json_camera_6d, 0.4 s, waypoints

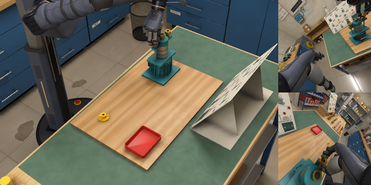R 74 -230 1694, 3 71 70, -44 64 -63, 21, tips 17 29 124, 24 64 126, 6 66 125, -10 40 66, -22 39 59. L 42 -598 1938, 3 71 70, -89 -30 34, 96, tips 15 12 123, 21 -106 124, 4 -106 125, -13 -107 122, -28 -104 102. Base. Camera 1261, -3 -71 -70
{"right": {"position": [0.074, -0.230, 1.694], "rotation": [0.900, 0.285, -0.330, -0.435, 0.641, -0.633], "gripper": 0.021, "thumb": [0.017, 0.029, 0.124], "index": [0.024, 0.064, 0.126], "middle": [0.006, 0.066, 0.125], "ring": [-0.010, 0.040, 0.066], "little": [-0.022, 0.039, 0.059]}, "left": {"position": [0.042, -0.598, 1.938], "rotation": [-0.451, 0.635, -0.627, -0.892, -0.300, 0.338], "gripper": 0.096, "thumb": [0.015, 0.012, 0.123], "index": [0.021, -0.106, 0.124], "middle": [0.004, -0.106, 0.125], "ring": [-0.013, -0.107, 0.122], "little": [-0.028, -0.104, 0.102]}, "base": [0.000, 0.000, 0.000]}

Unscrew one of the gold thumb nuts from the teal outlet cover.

{"right": {"position": [0.073, -0.231, 1.694], "rotation": [0.900, -0.322, 0.293, 0.435, 0.622, -0.651], "gripper": 0.004, "thumb": [0.016, 0.046, 0.119], "index": [0.023, 0.055, 0.122], "middle": [0.006, 0.058, 0.122], "ring": [-0.010, 0.040, 0.061], "little": [-0.021, 0.040, 0.055]}, "left": {"position": [0.042, -0.598, 1.937], "rotation": [-0.451, 0.635, -0.627, -0.892, -0.299, 0.339], "gripper": 0.096, "thumb": [0.015, 0.012, 0.123], "index": [0.021, -0.106, 0.124], "middle": [0.004, -0.106, 0.125], "ring": [-0.013, -0.107, 0.122], "little": [-0.028, -0.104, 0.102]}, "base": [-0.001, 0.000, -0.001]}
